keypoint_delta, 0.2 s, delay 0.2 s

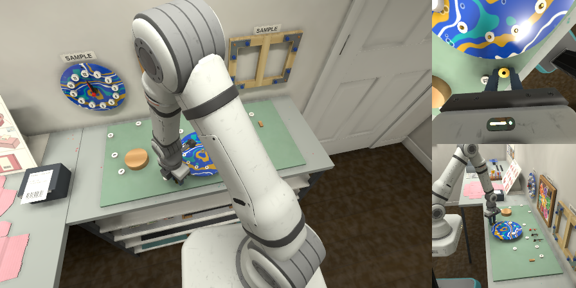R -143 716 368, 0 100 0, 77 0 -63, 24. Base. Head -7 53. Camera 747, 0 80 60, 100 0 0

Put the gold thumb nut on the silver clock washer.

R520437525515501482483501517 B500500500 E500500
